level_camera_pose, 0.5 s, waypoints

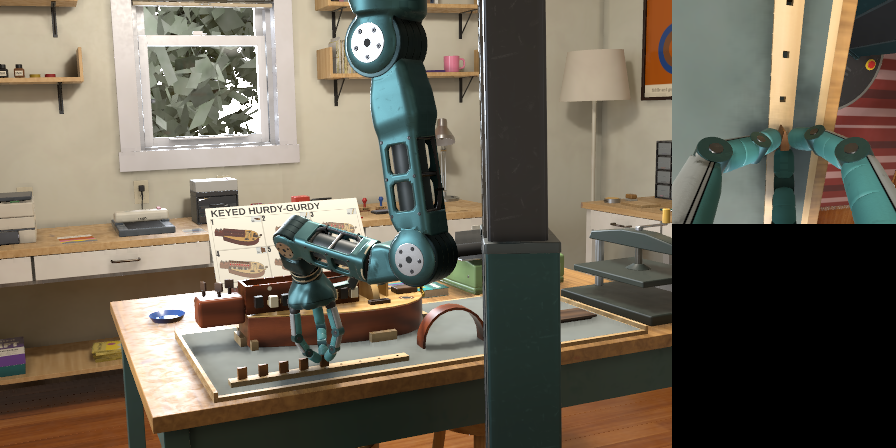R -40 457 1429, 15 98 -10, -9 -8 -99, 8, tips 0 -12 152, 12 7 152, -10 6 153. Base. Camera 503, 0 14 99, 100 3 0
R490614607515598490491492401008t500500500i500500500m500500500 B500500500

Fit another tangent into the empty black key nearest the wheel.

R490614607515598490491492401000t500507496i491495495m509494495
